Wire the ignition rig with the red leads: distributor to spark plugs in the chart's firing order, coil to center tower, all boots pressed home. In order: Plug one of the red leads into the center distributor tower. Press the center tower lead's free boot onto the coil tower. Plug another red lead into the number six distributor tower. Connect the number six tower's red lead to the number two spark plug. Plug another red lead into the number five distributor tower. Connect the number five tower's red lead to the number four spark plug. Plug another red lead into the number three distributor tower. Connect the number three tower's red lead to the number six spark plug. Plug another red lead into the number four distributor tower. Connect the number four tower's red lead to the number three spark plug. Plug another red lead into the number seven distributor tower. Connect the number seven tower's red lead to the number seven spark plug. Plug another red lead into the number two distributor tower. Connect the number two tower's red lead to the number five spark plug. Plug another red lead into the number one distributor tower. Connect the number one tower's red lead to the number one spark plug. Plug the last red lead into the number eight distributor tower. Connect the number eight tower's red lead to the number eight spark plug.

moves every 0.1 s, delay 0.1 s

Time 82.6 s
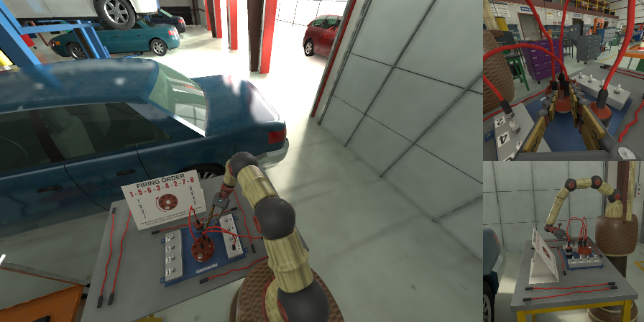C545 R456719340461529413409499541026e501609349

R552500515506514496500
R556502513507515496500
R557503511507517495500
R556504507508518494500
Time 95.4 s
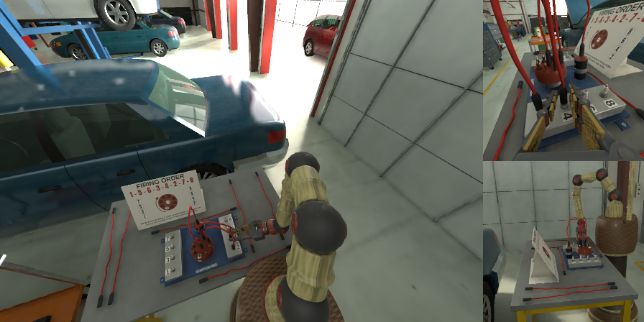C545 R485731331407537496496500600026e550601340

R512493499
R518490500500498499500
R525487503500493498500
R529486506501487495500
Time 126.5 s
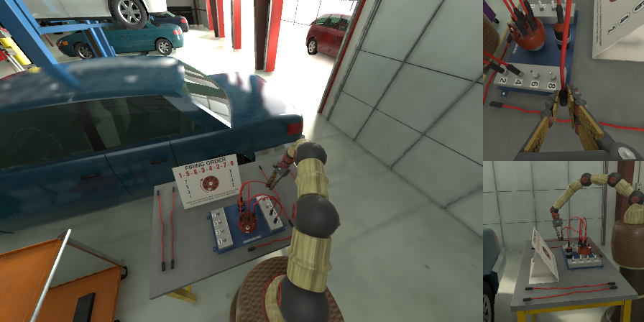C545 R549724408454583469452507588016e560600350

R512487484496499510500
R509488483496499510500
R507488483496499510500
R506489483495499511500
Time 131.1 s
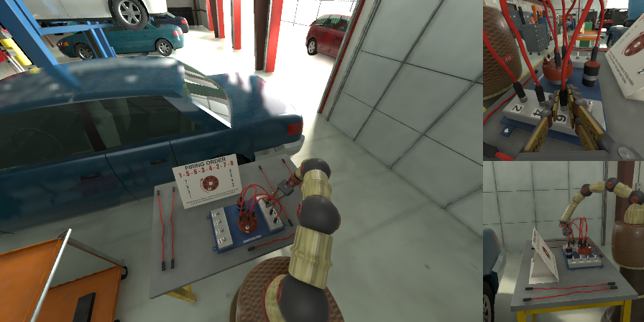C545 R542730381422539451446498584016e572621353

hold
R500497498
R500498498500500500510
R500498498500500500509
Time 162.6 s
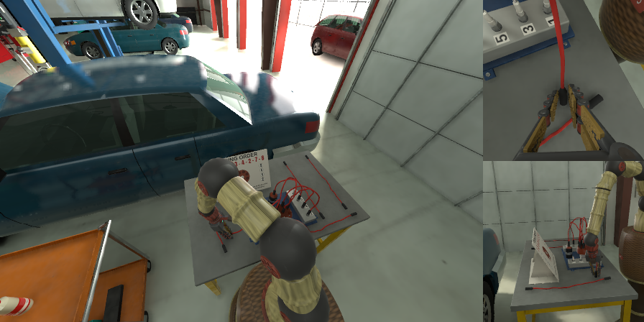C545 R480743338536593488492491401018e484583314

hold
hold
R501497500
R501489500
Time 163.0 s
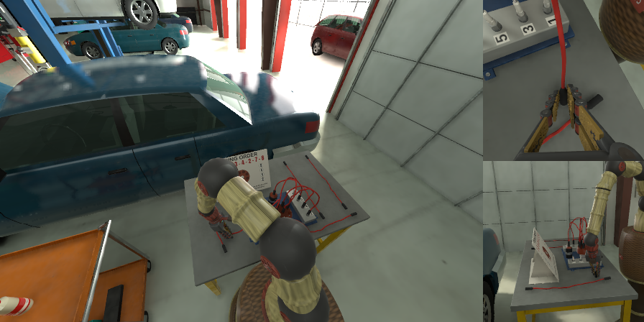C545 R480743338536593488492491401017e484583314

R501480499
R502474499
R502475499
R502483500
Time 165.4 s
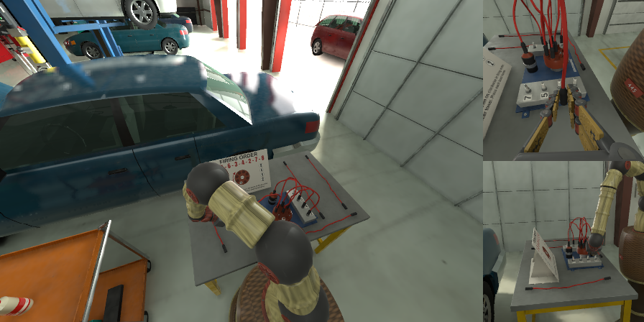C545 R503716347582555514518497402017e478581309

R533493510506492484500
R533499509505493486500
R529504508504495490500
R524507506503497494500
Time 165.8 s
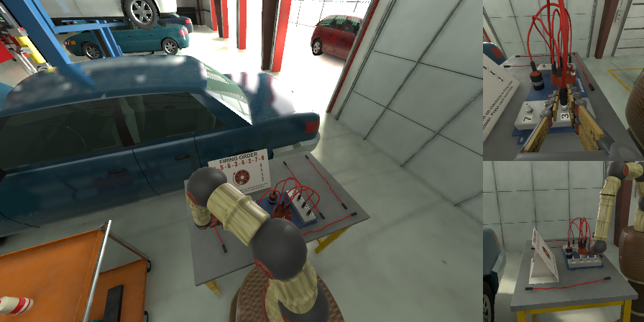C545 R515715352590536525528499404017e476588311

R517507503502498497500
R510504501
R504501500
hold
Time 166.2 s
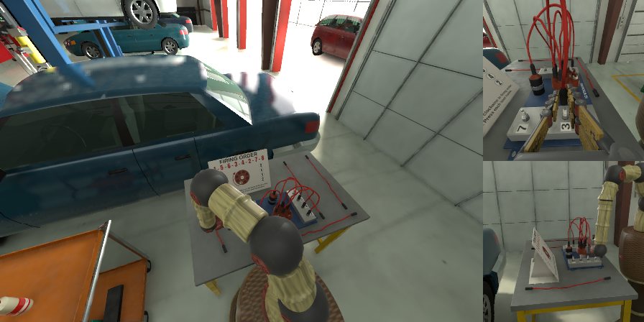C545 R520717353590532528530500405017e476594314

R502499499
hold
hold
R504502500
R506506500
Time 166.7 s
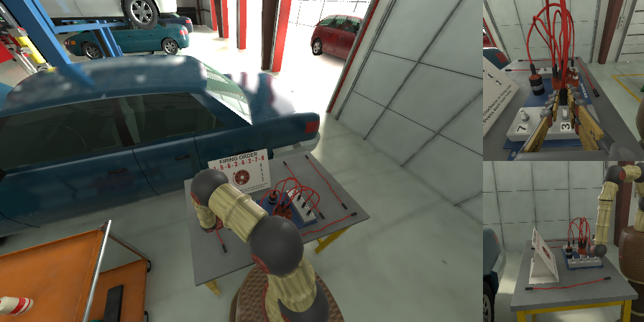C545 R520718353590532528530500405017e476594314

R507509500
R505509500
R503509499
R502508499
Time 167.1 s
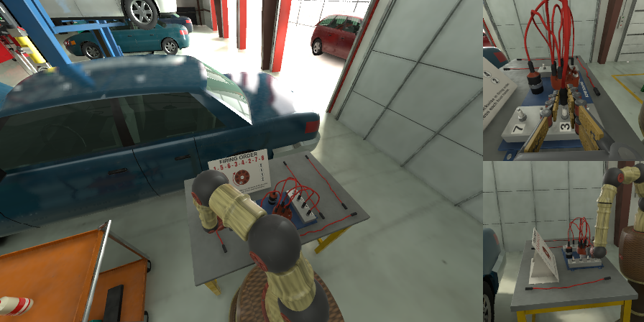C545 R522721353591532528530500405017e476597316

R501508499
R501508499
R501507499
R501505499
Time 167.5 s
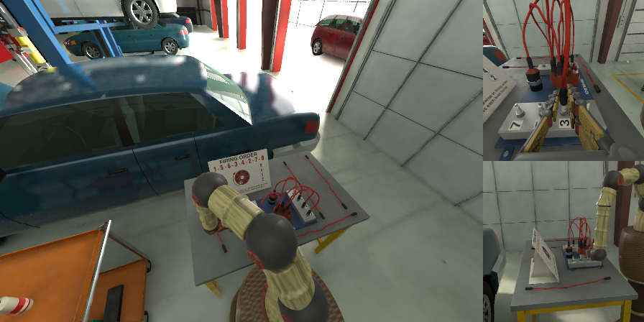C545 R522725353591532528530500405017e475600317

R501503500
hold
hold
R503499500
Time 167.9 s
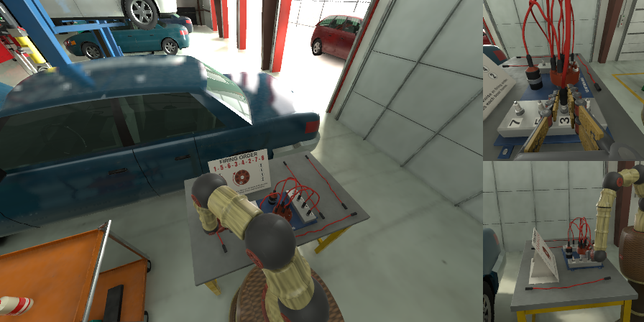C545 R522727354590532528530500405017e475602318

hold
R503500500
R503503500
R503505500
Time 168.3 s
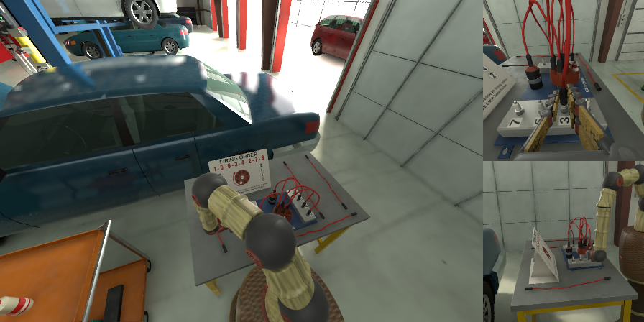C545 R522727354590532528530500405017e475602318

R503507500
R503508500
R503509500
R503508500
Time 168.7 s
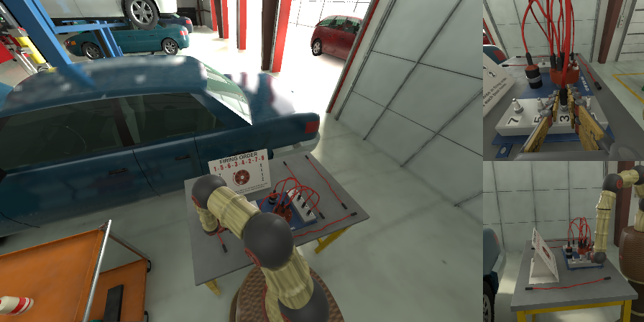C545 R522729354591531528530500405017e474604319

hold
hold
R503501499
R502498499
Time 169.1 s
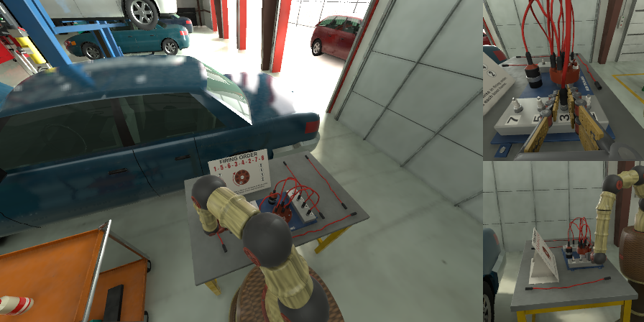C545 R522729354591531528530500405017e474606319

R502497499
hold
hold
R502498498
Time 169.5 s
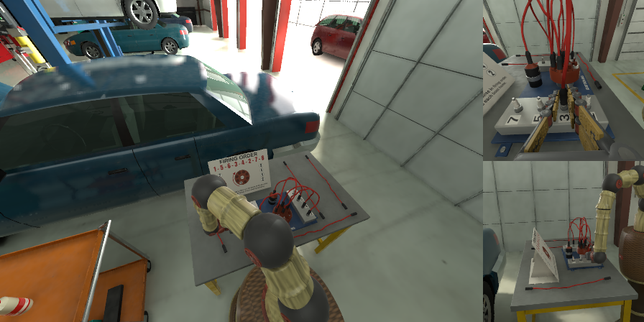C545 R522729353590532528530500405017e474604318

R502499498500500500510
R502499499500500500509
hold
hold
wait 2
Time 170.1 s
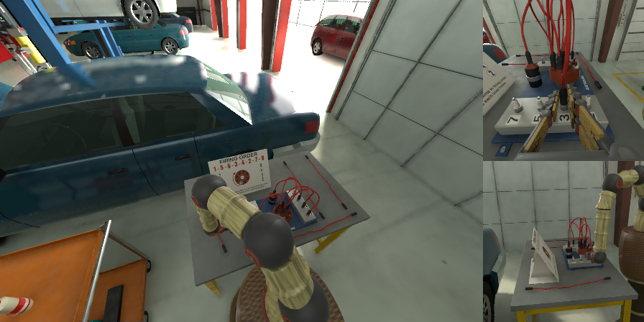C545 R522729353590532528530500405019e474604318

R500498499
R498498498
R496496497
R490494496500501500500
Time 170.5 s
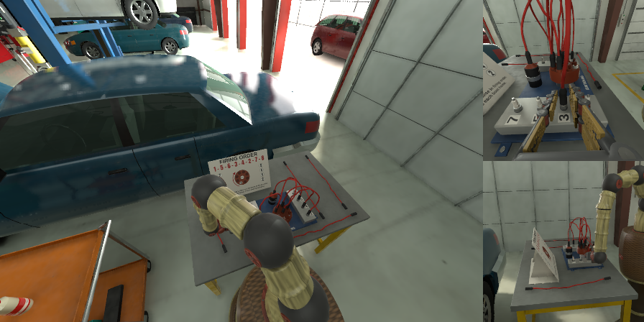C545 R521729353590532528530500405026e474604318

R484491494
R474487492500504502500
R468483490499507504500
R467475492499512506500
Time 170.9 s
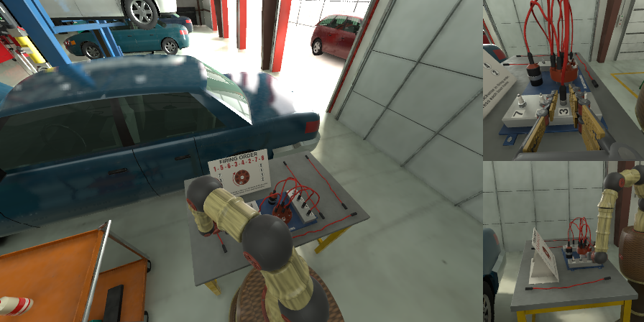C545 R515726351591533526528500404026e471602314

R473468493499517508510
R484458497499523510500
R497450500500527511500
R509443503501531511500
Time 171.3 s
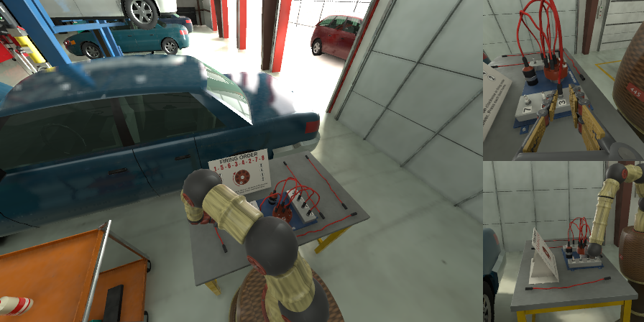C545 R504715348590542507507501400026e474590313

R516439504502532511500
R519438504503533510500
R519438503503533510500
R519438503505533509500
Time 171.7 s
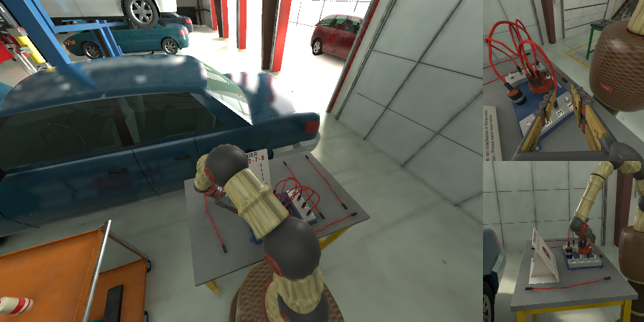C545 R507692349578556472466501406036e492570316

R520438504506533508500
R524442503507533507500
R528448504507532507500
R536460505508533506500
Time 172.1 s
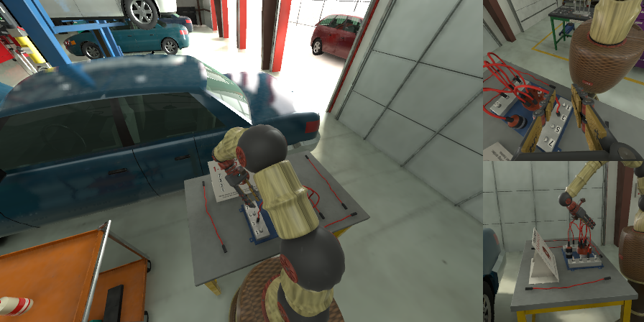C545 R514669351552568448428501430036e512554312

R543471506508533504500
R551484507508533503500
R556492508509533502500
R559497508509533501500
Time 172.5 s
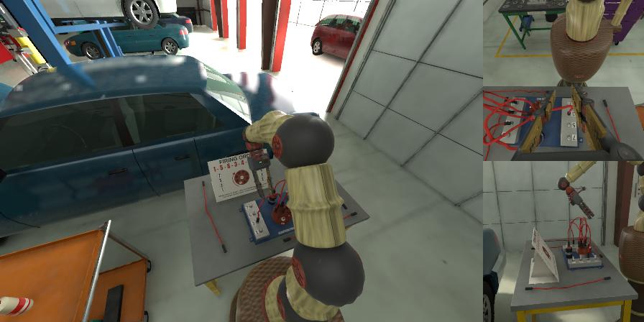C545 R530656353520578440405501469036e529547307

R559497507510532499500
R558497507510532498500
R558496506510532497500
R557497506509532496500
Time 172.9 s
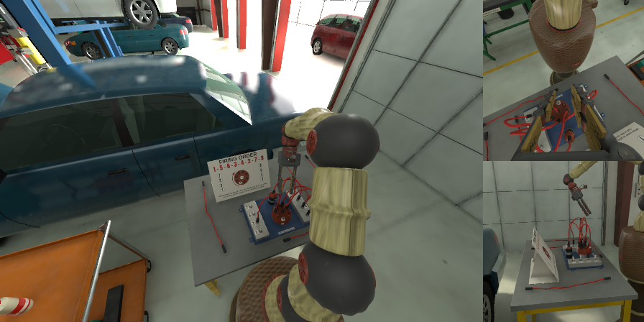C545 R553656356493585448401501515036e544544302

R556497506509532495500
R555497507509532494500
R555497507508532493500
R555497506507532492500
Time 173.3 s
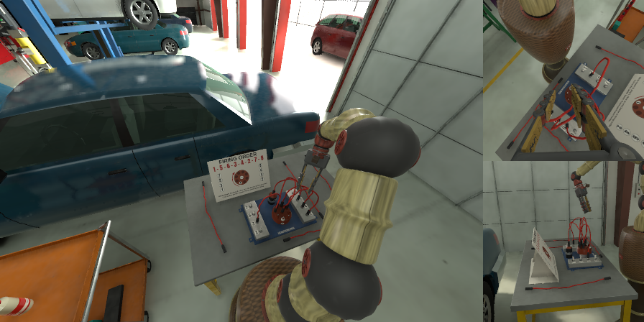C545 R576655359477591466418502558036e555543298

R554497506506532491500
R554497507505532490500
R553498507504532490500
R549504506503532489500
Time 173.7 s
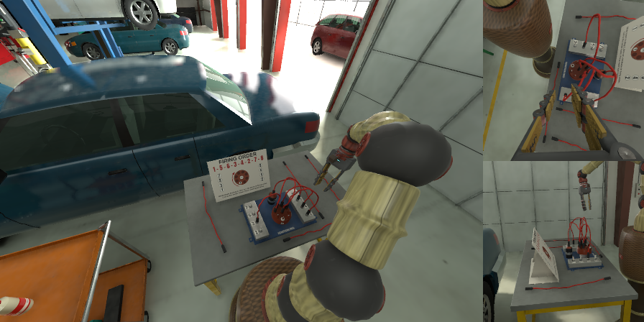C545 R598655362476596484453503588036e562543294

R542512504502533489500
R532525503501533489500
R524535501501532489500
R516546499499532489500
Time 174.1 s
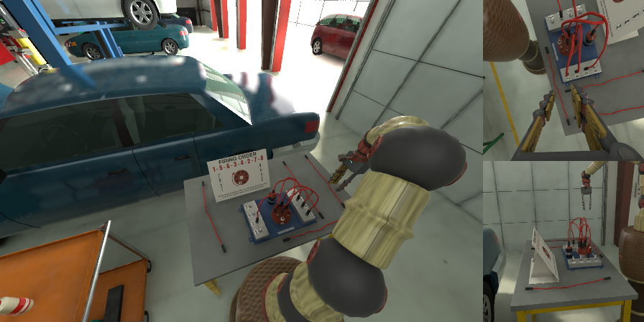C545 R616660364484599495498504600036e567545294

R512552498498532489500
R509556498497532490500
R509556499496532491500
R509556499495532491500
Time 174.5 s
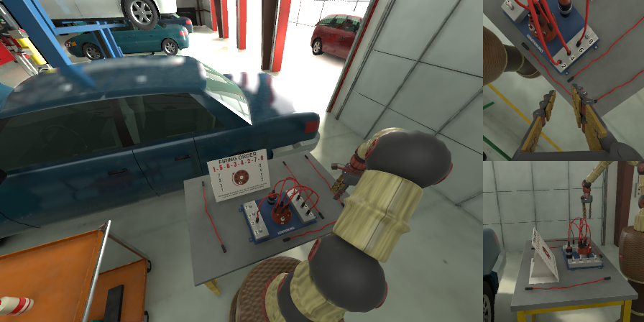C545 R623680364496600496542505591036e572551299

R510556499494532491500
R509556499494532492500
R509554499494532493500
R508549499494528495500
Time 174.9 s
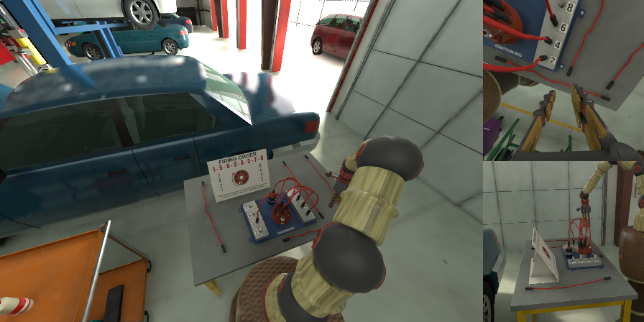C545 R628703364503599487578506562036e578563311

R507541499494523496500
R504528499496516497500
R502517499498510498500
R500507499499505499500
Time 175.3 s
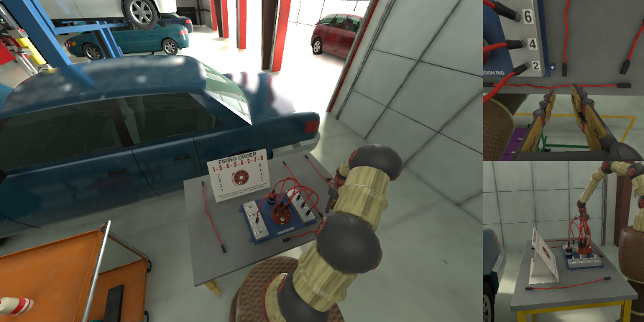C545 R631721363502597478595506532036e585577320

Re499510501
hold
hold
hold
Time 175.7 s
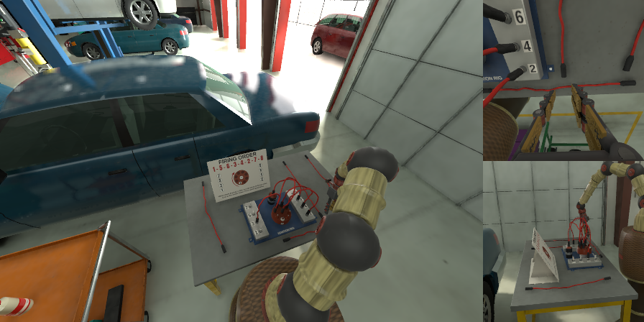C545 R631723363501597477596505528036e586579321

hold
hold
R498498498
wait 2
R499497499
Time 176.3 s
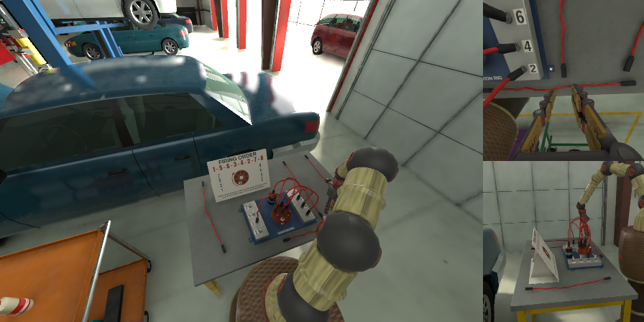C545 R631723363501597477596505528036e585579321

hold
hold
R499504501502500501500
R498512504503499503500
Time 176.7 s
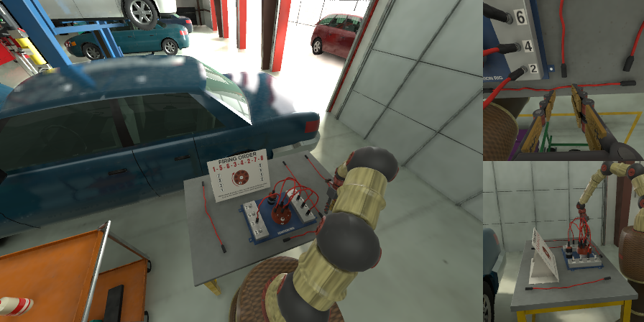C545 R631722363502597477596505528036e585579321

R497524508505499507500
R496532512506500509500
R496535511506500509500
R496532508505500506500
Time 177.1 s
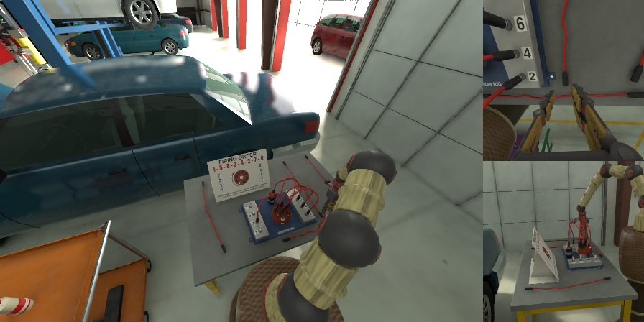C545 R630731367494598482595511529036e590585324

R497526503504500503500
R498520500
R499513498
R499508499
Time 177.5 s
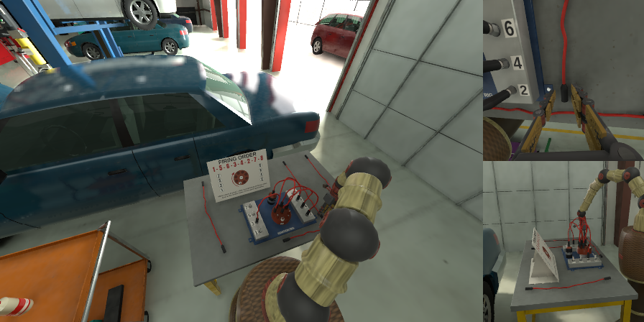C545 R629743369488598487594516530036e593594326

hold
hold
hold
hold
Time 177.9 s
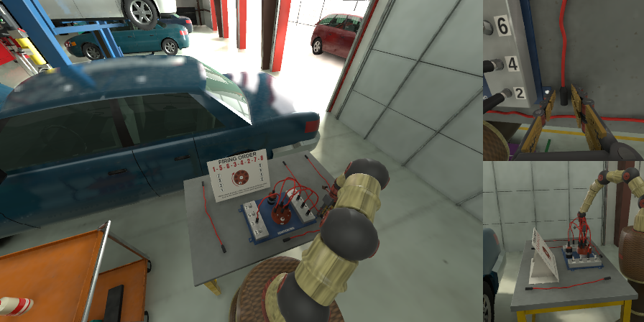C545 R629746369488598487594515530036e594596326

R500498499500500500464
hold
hold
hold
hold
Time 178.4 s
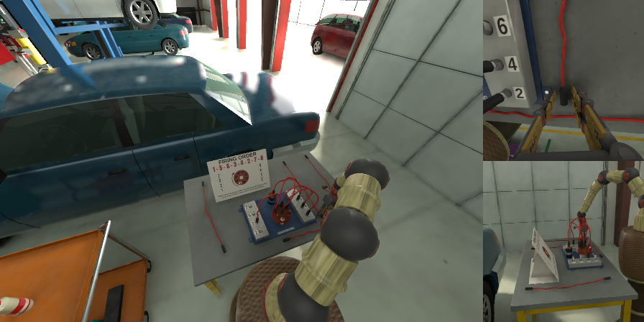C545 R629745369488598487594515530032e594596326

hold
hold
hold
hold
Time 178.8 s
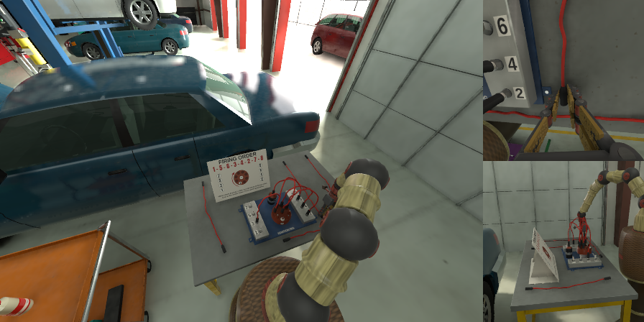C545 R629745369488598487594515530017e594596326

hold
R499492498
R499480498
R499470499
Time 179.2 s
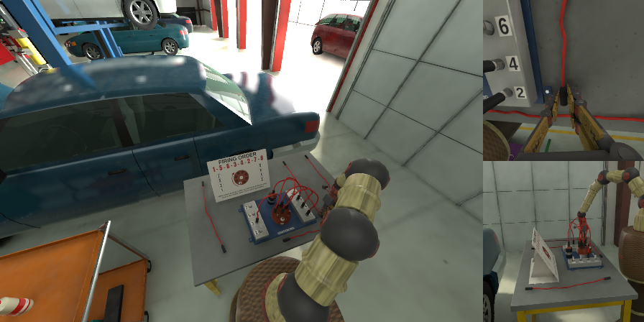C545 R629744369488598487594515530017e594595326

R499467499
R499474499
R500485498
hold
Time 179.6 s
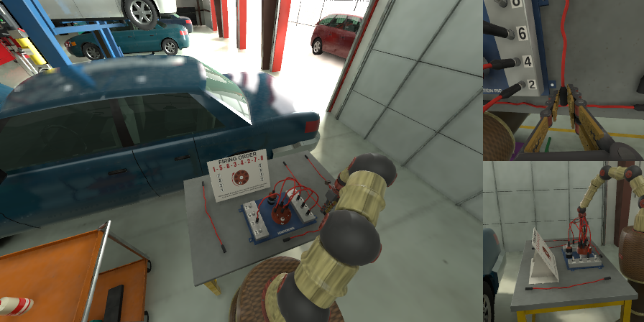C545 R629733369488599487594515530017e592587324

hold
hold
R499498499
hold
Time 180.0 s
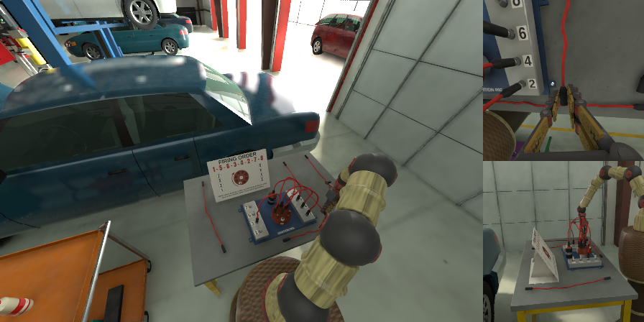C545 R629733369488598487594515530017e591587323

hold
hold
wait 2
R499496499500499500500
R498494499
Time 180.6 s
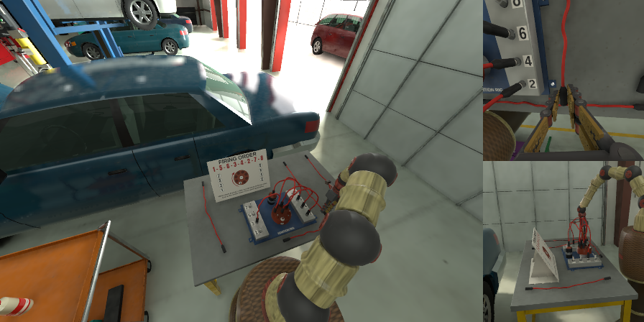C545 R629733369488598487594515530017e591587323

R497489500501498500500
R496485501501497500500
R496479502501496500500
R495476502501495500500
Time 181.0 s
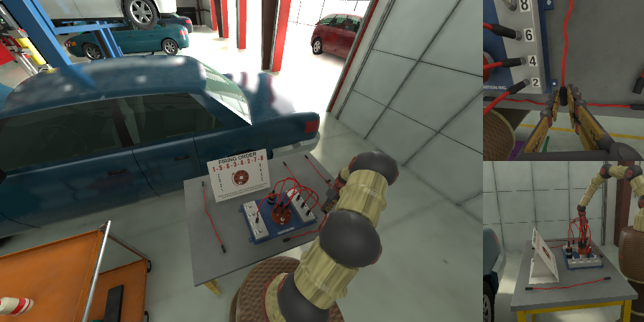C545 R628729370489599487593515533017e590585322

R494470503502494499500
R492465504502493499500
R491459506502492499500
R490456506502491500500
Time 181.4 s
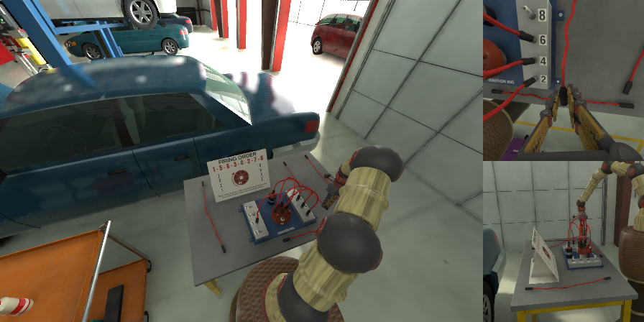C545 R626717372491599489590513541017e586577319

R490451507502490500500
R489447507503489500500
R488443507503488500500
R487442507503487501500
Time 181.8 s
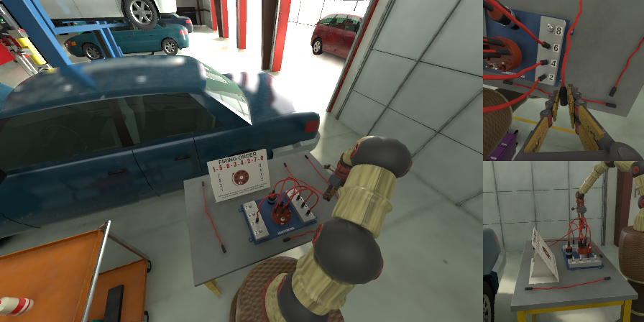C545 R622698375494599492583510555017e578565314

R488441508503487501500
R488442508503487501500
R488442508503487501500
R487443508503488501500
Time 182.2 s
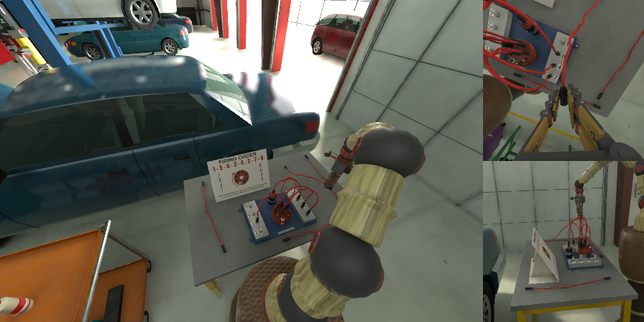C545 R617675379495600495572507569017e571554307

R486444510503488501500
R484447511504487502500
R480451513504486503500
R478455514504486504500
